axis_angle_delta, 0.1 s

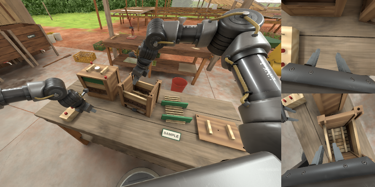R 594 -70 1121, 21 27 -94, 80 -60 0, 30. L 577 259 928, 33 -12 -94, -59 -80 -11, 52. Base. Head -11 45. Camera 130 -13 1479, 69 -13 -71, -18 -98 0

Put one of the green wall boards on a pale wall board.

right position: -1.2 -5.7 1.0; rotation: 0.00 0.01 1.00 2.0
left position: 0.0 -0.1 0.0; rotation: 1.00 -0.03 0.07 0.1
base: 0.0 0.0 0.0
head: -0.1 0.0
